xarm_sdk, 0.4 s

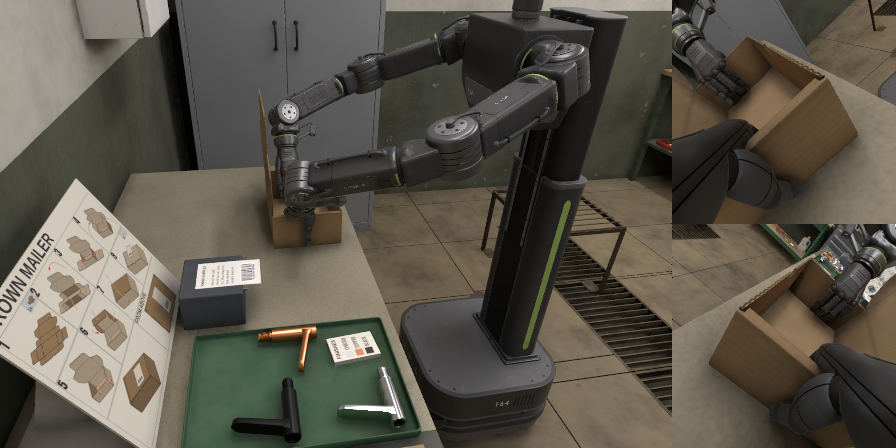R 590 -79 821, -3 -7 -100, 3 100 -7, 4, tips 13 35 104, 14 52 107, 4 51 103, -12 53 104, -24 80 90. L 589 168 816, -2 8 -100, 2 100 8, 5, tips 14 -30 105, 17 -48 105, 4 -48 105, -10 -49 102, -23 -46 92. Base. Camera 704 1084 1398, -17 -85 -51, -98 18 2
right.set_servo_cartesian([589.5, -79.1, 821.4, -176.0, -1.7, 177.9])
right.set_gripper_position(44)
right.move_thumb(12.5, 34.8, 103.5)
right.move_index(13.6, 51.7, 107.4)
right.move_middle(3.9, 51.4, 103.1)
right.move_ring(-11.7, 52.8, 103.6)
right.move_little(-24.2, 80.5, 89.7)
left.set_servo_cartesian([589.4, 168.4, 815.8, 175.7, -1.0, 178.9])
left.set_gripper_position(53)
left.move_thumb(14.2, -30.3, 105.2)
left.move_index(17.5, -48.0, 104.8)
left.move_middle(3.7, -48.0, 105.0)
left.move_ring(-10.4, -48.9, 101.5)
left.move_little(-23.5, -45.7, 92.0)
base.move(0.0, 0.0, 0.0)

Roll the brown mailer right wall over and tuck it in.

right.set_servo_cartesian([588.4, -80.7, 820.4, -176.0, -1.8, 177.5])
right.set_gripper_position(0)
right.move_thumb(17.4, 62.6, 87.7)
right.move_index(14.2, 45.6, 106.0)
right.move_middle(4.1, 41.6, 98.5)
right.move_ring(-11.2, 49.1, 102.7)
right.move_little(-23.5, 81.3, 89.5)
left.set_servo_cartesian([589.9, 168.3, 814.7, 175.9, -1.2, 179.2])
left.set_gripper_position(5)
left.move_thumb(14.3, -45.4, 99.4)
left.move_index(17.2, -42.8, 102.9)
left.move_middle(3.8, -45.6, 104.4)
left.move_ring(-10.4, -49.3, 101.5)
left.move_little(-23.2, -44.1, 91.7)
base.move(-0.1, 0.1, 0.0)
